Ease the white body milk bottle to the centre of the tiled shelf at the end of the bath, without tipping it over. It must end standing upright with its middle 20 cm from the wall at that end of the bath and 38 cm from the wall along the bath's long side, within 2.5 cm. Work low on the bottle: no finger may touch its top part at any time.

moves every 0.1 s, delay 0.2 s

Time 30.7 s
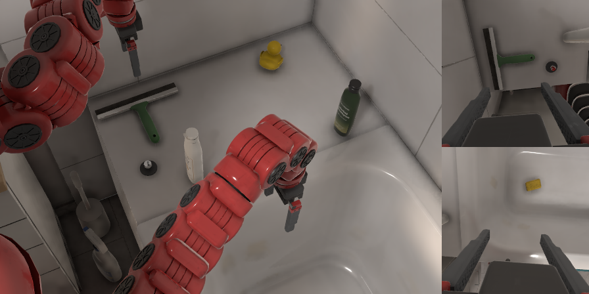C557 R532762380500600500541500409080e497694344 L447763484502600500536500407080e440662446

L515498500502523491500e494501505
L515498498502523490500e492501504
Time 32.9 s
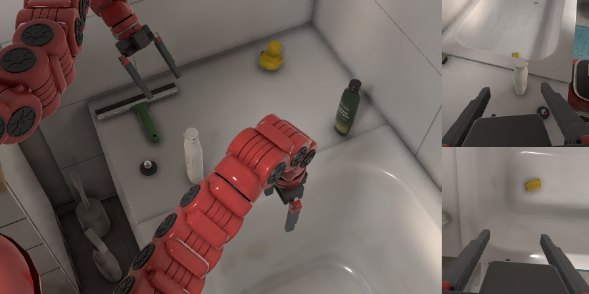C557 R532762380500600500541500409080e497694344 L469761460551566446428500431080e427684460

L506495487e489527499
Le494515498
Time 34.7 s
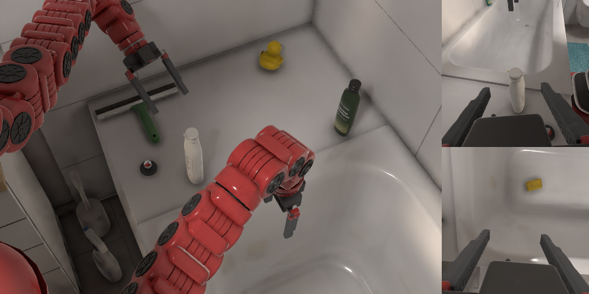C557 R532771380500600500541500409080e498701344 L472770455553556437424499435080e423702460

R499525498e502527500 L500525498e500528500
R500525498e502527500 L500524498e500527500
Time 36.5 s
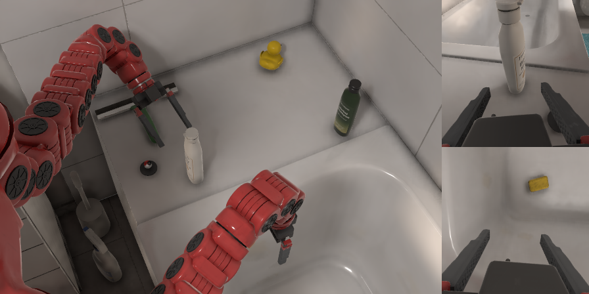C557 R532808380500600500541500409080e498739344 L472807456554556437424500435080e422742459

R499524499e501526500 L499523498e501526500
R499523499e501526500 L500523498e501524501
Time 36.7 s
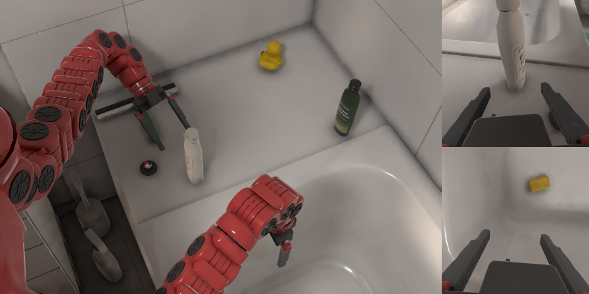C557 R532811380500600500541500409080e498741344 L472810456554556437424500435080e422744459

R499520499e501524500 L500520498e504516503
R500515499e501520500 L500514498e505509504
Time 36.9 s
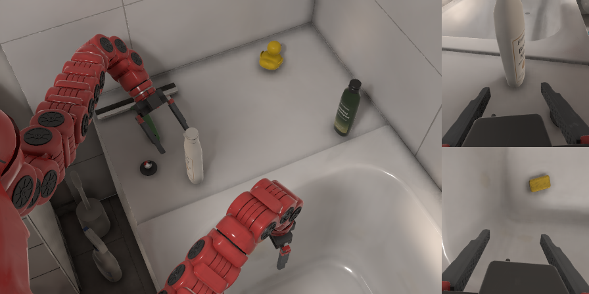C557 R532815380500600500541500409080e498745344 L472814456554556437424500435080e422748459

Re502513500 L499507498e505504503
Le503502502
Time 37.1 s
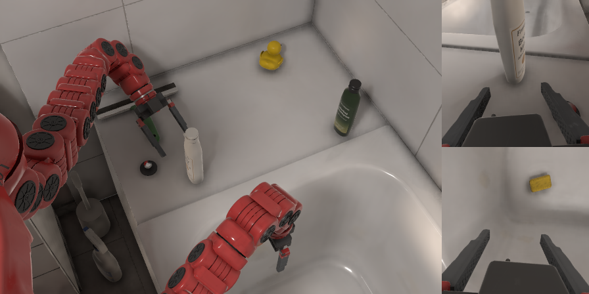C557 R532819380500600500541500409080e498749344 L472817456554556437424500435080e422751459

L499500498
R499500499
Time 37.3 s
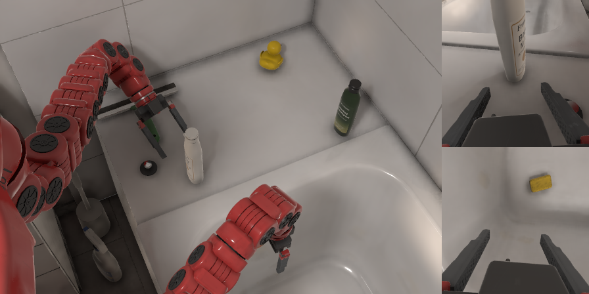C557 R532820380500600500541500409080e498752344 L472818456554556437424500435080e423752460

hold
L499499498
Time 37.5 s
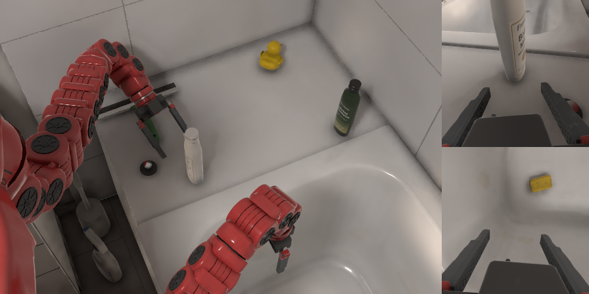C557 R532820380500600500541500409080e498752344 L472818456554556437424500435080e423752460

hold
hold
L504500492
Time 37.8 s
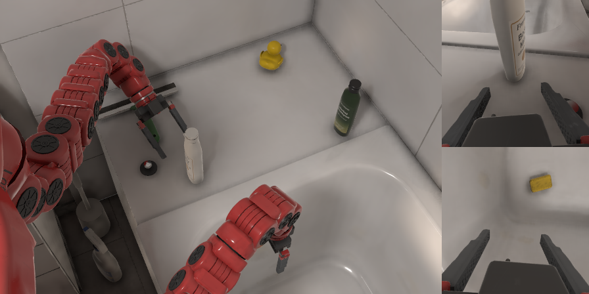C557 R532820380500600500541500409080e498752344 L472819456554556437424500435080e423752460

L510501485e514482502
L517502475e521475502
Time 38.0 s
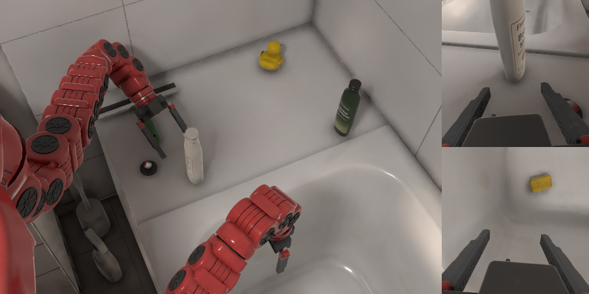C557 R532820380500600500541500409080e498752344 L472819456554556437424500435080e423752460

L521502470e522474502
L523502465
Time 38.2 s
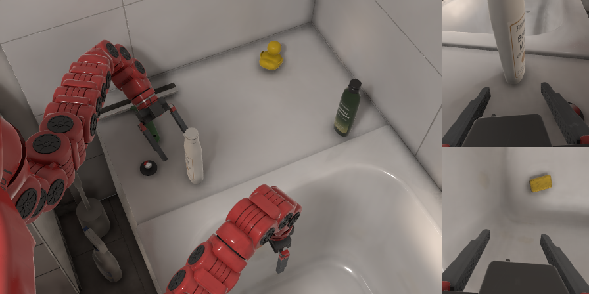C557 R532820380500600500541500409080e498752344 L474819453554556437424500435080e425750460

L524502465
L522502467
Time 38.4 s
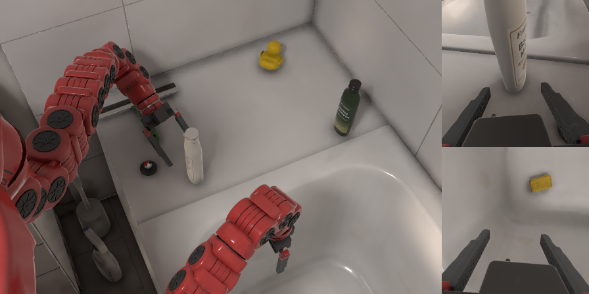C557 R532820380500600500541500409080e498752344 L479820447554555437424500435080e430744461

L521501471
L517501475
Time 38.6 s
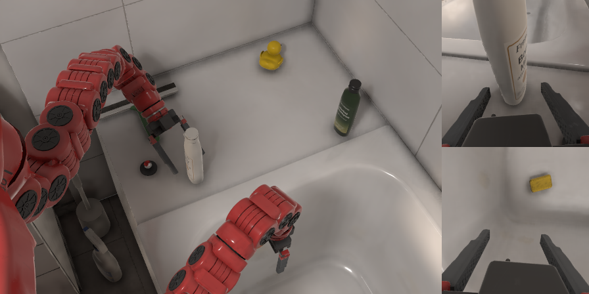C557 R532820380500600500541500409080e498752344 L482821442554556437424500435080e433741460

L513501482
L508499488
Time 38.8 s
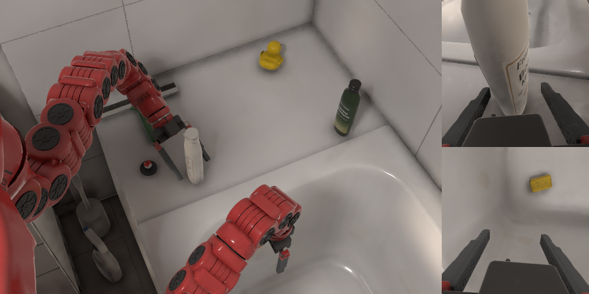C557 R532820380500600500541500409080e498752344 L485821439554556437424500435080e435740459

hold
hold
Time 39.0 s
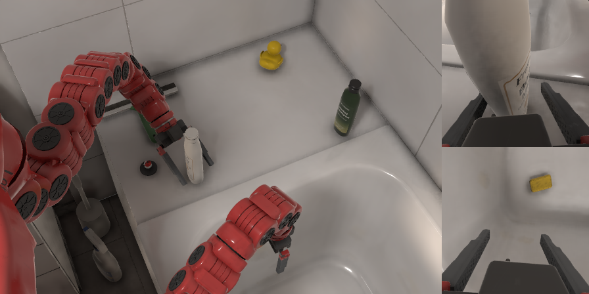C557 R532820380500600500541500409080e498752345 L487821436554556437424500435080e437739458

L500499499500500499460
L500499499500500499460
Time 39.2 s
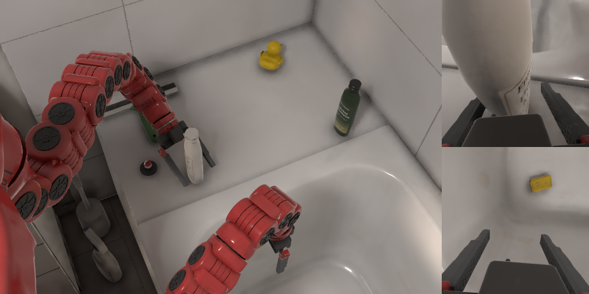C557 R532820380500600500541500409080e498752345 L488821436554556437424500435080e438739458

L500499499500500500460
L500499499500500500460
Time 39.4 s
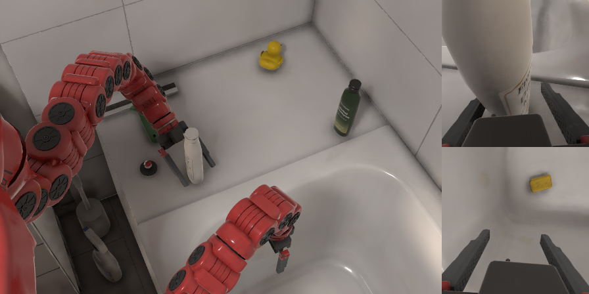C557 R532820380500600500541500409080e498752345 L488821436554556437424500435079e438739458

L499499499500500500460
L499499499500500500490
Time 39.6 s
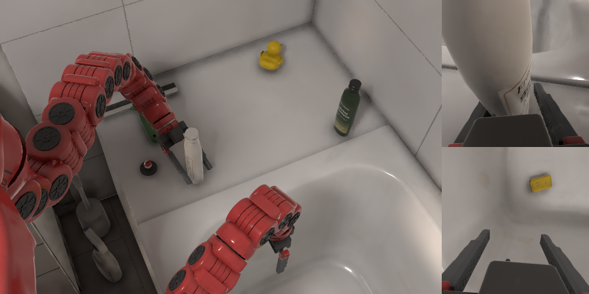C557 R532820380500600500541500409080e498752344 L488821435554556437424500435046e438739458

L499499499500500500490
L499499499500500500490
hold
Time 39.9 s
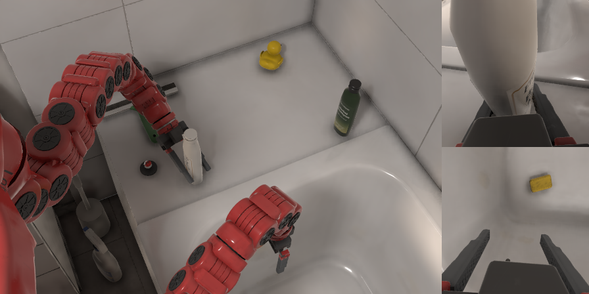C557 R532820380500600500541500409080e498752344 L488821435554556437424500435046e438739458

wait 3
L503498505500498500500
L506498511500494500500
L511498522500490500500
L515497530500485499500
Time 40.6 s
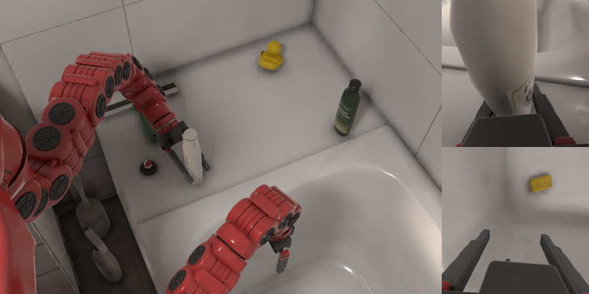C557 R532820380500600500541500409080e498752344 L488821436554555437424500435046e438739458

L520497539501481499500
L522497545501478500500
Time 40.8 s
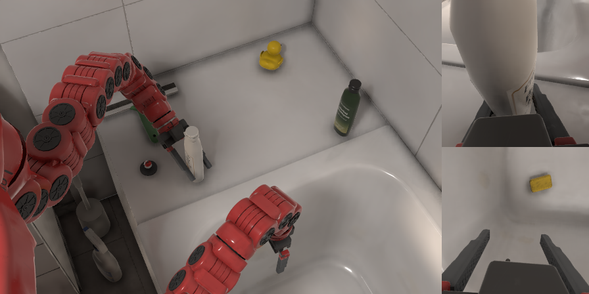C557 R532820380500600500541500409080e498752345 L490821439557555440428499431046e437740458

L524497548500476500500
L524498551500475500500
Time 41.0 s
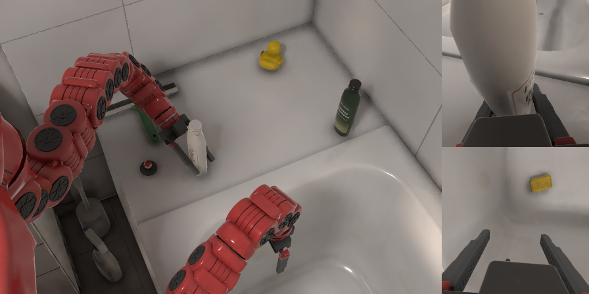C557 R532820380500600500541500409080e498752345 L493821446563555446435500424046e436741458

L524498552500474500500
L524498553501474500500
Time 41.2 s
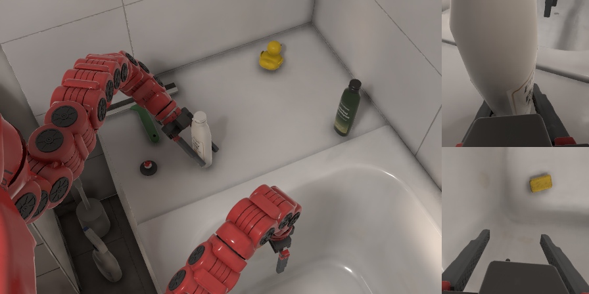C557 R532820380500600500541500409080e498752344 L496821453569555454445500417046e436743458

L524497552501474499500
L524497552501474499500
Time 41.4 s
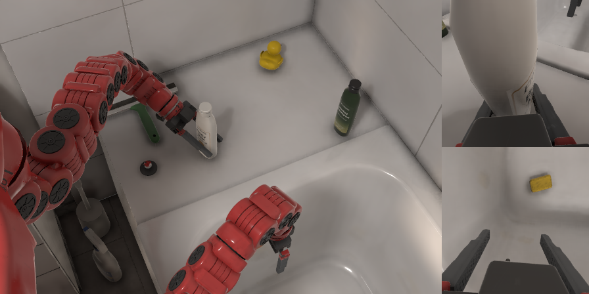C557 R532820380500600500541500409080e498752344 L500821462575556463456499410046e436744458

L524497553501474500500
L523497553501474500500
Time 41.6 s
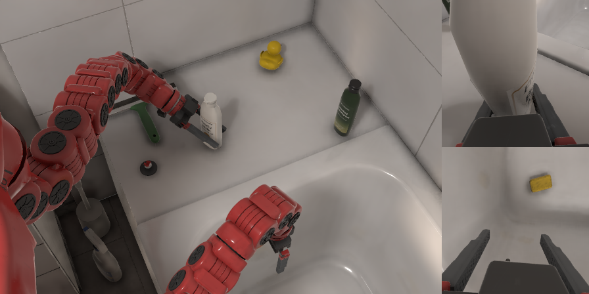C557 R532820380500600500541500409080e498752344 L503821470579555474469500405046e436745457

L523498553501474500500
L522498552500475500500
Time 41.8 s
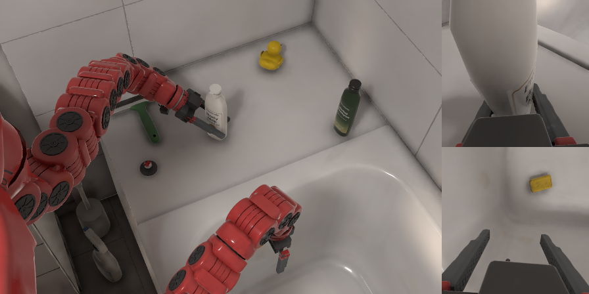C557 R532820380500600500541500409080e498752344 L507821478582555484481500402046e438746457

L520499548500476500500
L517497544501479500500
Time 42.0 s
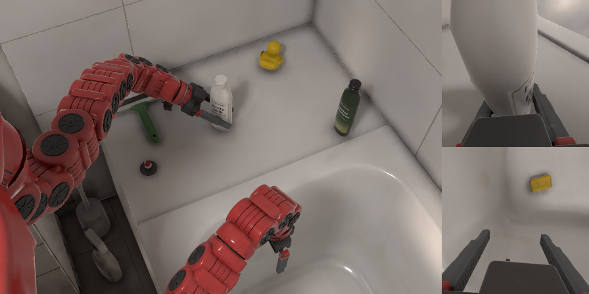C557 R532820380500600500541500409080e498752344 L509821484583556493491500400046e439747456

L513498533501483499500
L509498525501487499500
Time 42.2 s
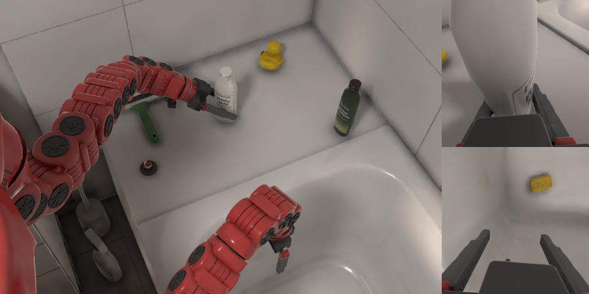C557 R532820380500600500541500409080e498752344 L512821492583556503504499400046e441750455

L506498514501492499500
hold
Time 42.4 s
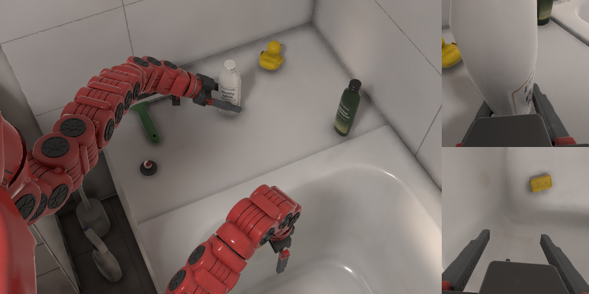C557 R532821380500600500541500409080e498752344 L515821499582556511513499401046e442752455

hold
hold
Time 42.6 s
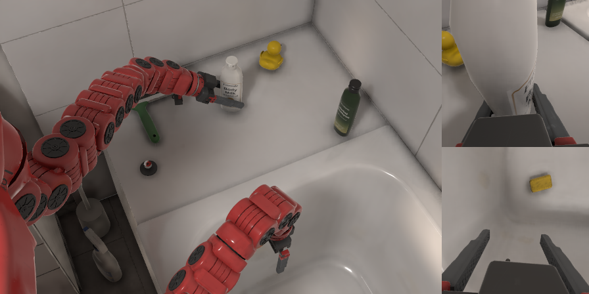C557 R532820380500600500541500409080e498752344 L516821502582556515519500402046e443753454

hold
hold
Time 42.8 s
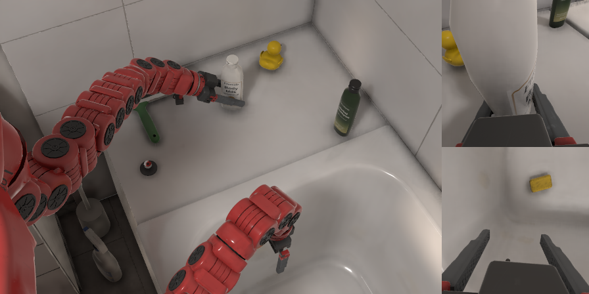C557 R532820380500600500541500409080e498752344 L516821503582555517520500402046e443753454

hold
L499497498
L499496497
hold
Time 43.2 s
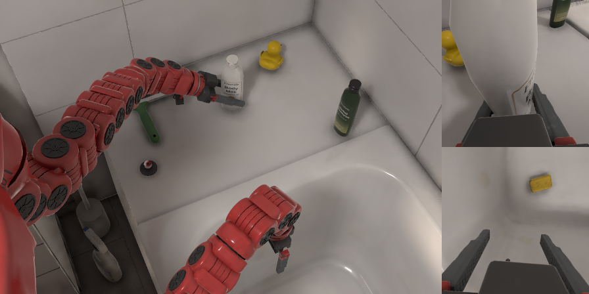C557 R532820380500600500541500409080e498752345 L516821503581555517520500402046e443753454

L499496497
hold
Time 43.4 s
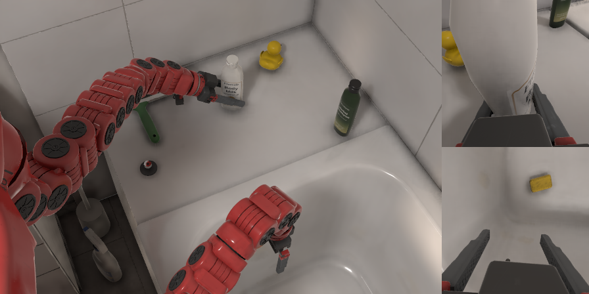C557 R532821380500600500541500409080e498752345 L516821502582555517520500402046e444753454

hold
hold
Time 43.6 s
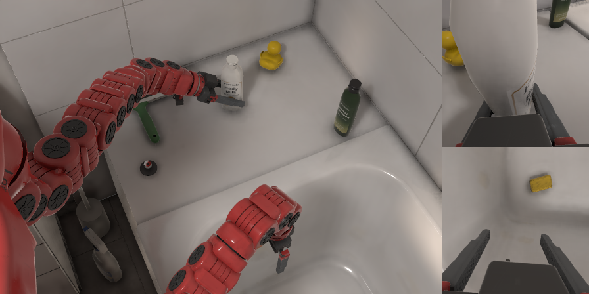C557 R532821380500600500541500409080e498752345 L516821502582555517520500402046e444752454

L500497498500500500534
hold
hold
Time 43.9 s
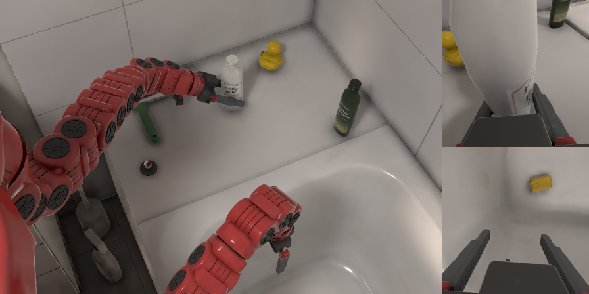C557 R532820380500600500541500409080e498752344 L516821502582555517520500402046e444752454

hold
hold
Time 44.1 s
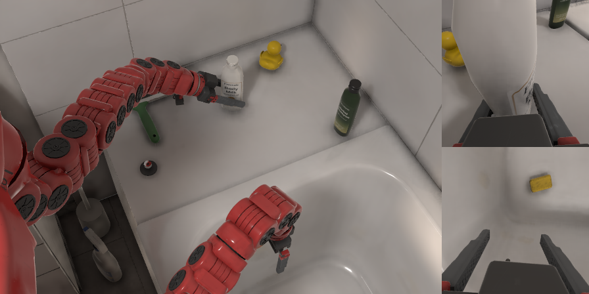C557 R532820380500600500541500409080e498752344 L516821502582555517520500402057e444752454

hold
hold
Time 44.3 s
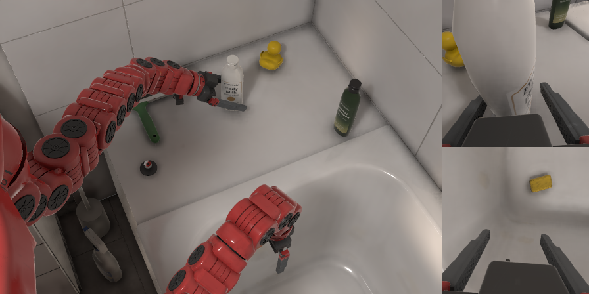C557 R532820380500600500541500409080e498752344 L516821502582555517520500402080e444752454

L491497498e496494504
L480496496e490484506
L465491494
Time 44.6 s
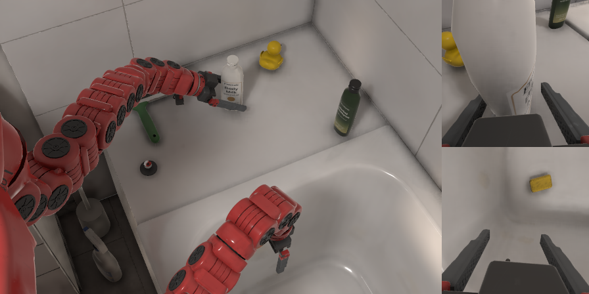C557 R532820380500600500541500409080e498752345 L516821502582555517520500402080e444752454

L452486490
L448478489e468462505
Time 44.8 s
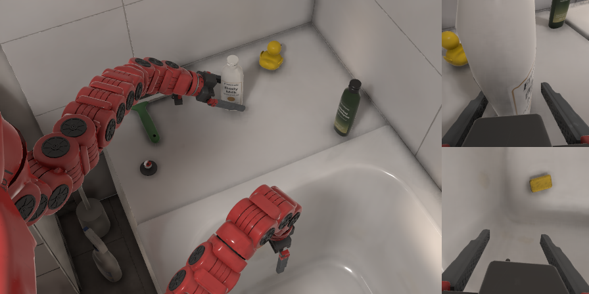C557 R532821380500600500541500409080e498752345 L514820502582555517521500402080e443750455

L450474488e466466500
L460473489e471472495
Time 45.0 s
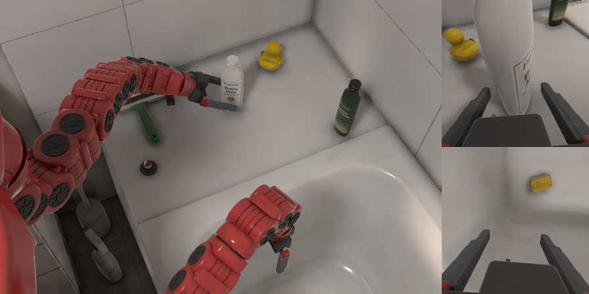C557 R532821380500600500541500409080e498752345 L506818501581555518521501402080e437742456

L469476491e477479493
L480483494e486487493
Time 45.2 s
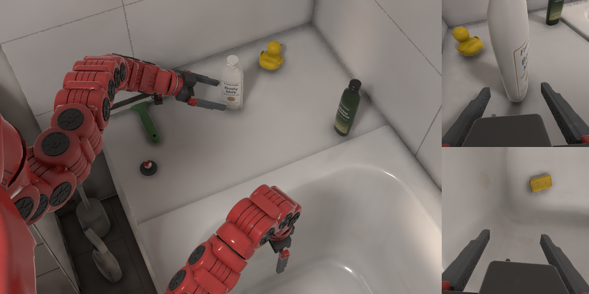C557 R532820380500600500541500409080e498752344 L500815499581555518521501402080e434739456

L488489496e493494495
hold
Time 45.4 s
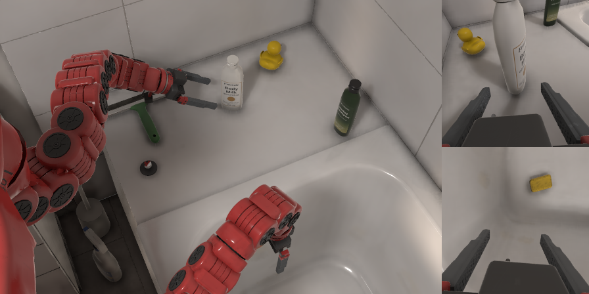C557 R532820380500600500541500409080e498752345 L494812498581555518521501402080e430735455

hold
hold
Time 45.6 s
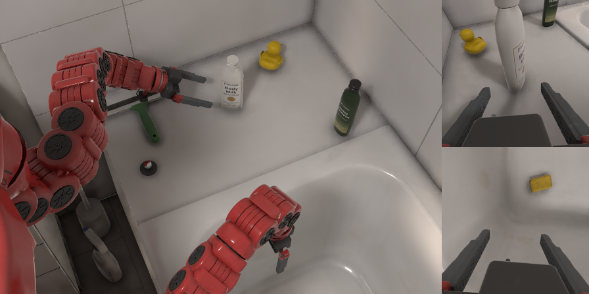C557 R532820380500600500541500409080e498752345 L492810497581555518521500402080e428733454

hold
hold
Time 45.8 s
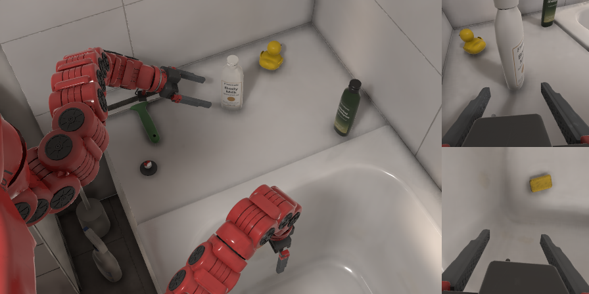C557 R532820380500600500541500409080e498752345 L492809497582555517520500402080e428733454

hold
L500498500
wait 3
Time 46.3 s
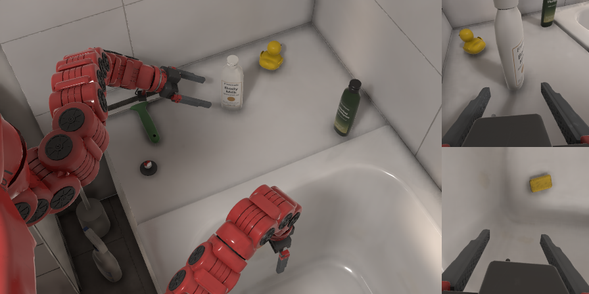C557 R532820380500600500541500409080e498752344 L492809497582555517520500402080e428733454

hold
hold
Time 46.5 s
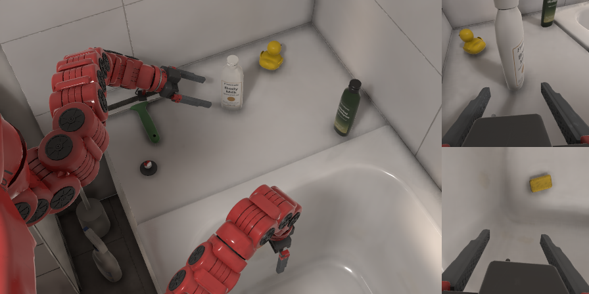C557 R532820380500600500541500409080e498752345 L492809497582555517520500402080e428733454

hold
hold
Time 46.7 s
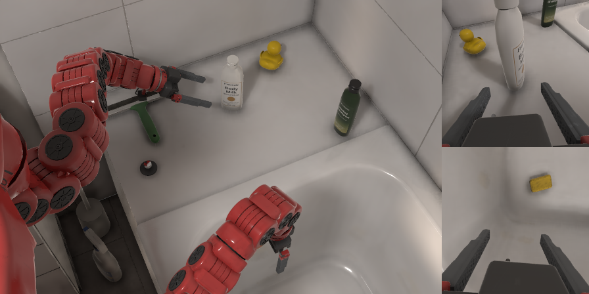C557 R532820380500600500541500409080e498752345 L492809497582555517520500402080e428733454

hold
hold
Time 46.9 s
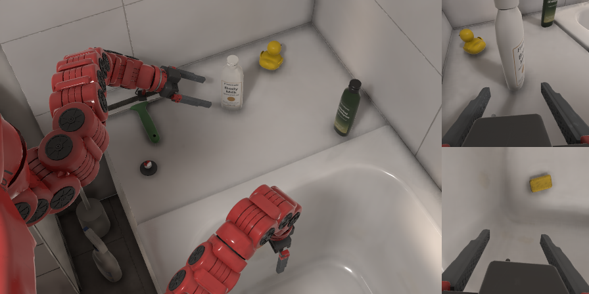C557 R532820380500600500541500409080e498752345 L492809497582555517520500402080e428733454

hold
hold
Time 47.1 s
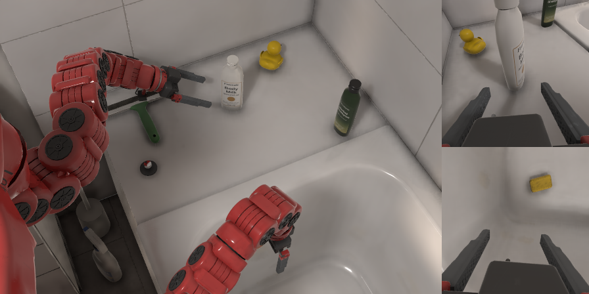C557 R532820380500600500541500409080e498752345 L492809497582555517520500402080e428733454

done
